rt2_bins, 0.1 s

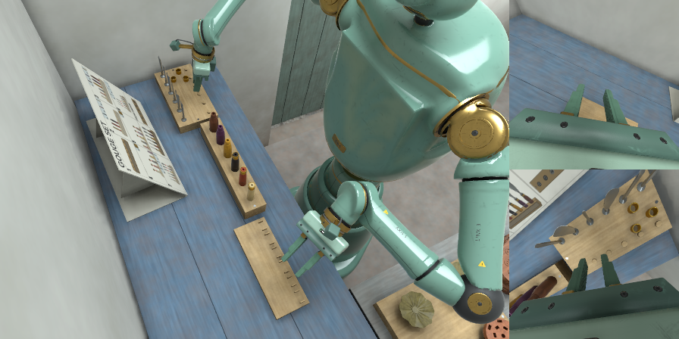R 404 -441 881, 19 -6 -98, -35 -94 -1, 26. L 438 246 965, 78 19 -60, 24 -97 1, 36. Base. Camera 688 425 1814, -28 -45 -85, -89 45 6

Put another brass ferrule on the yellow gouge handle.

0 128 111 122 128 128 128 195 128 128 128 128 128 128 172 128 128 128
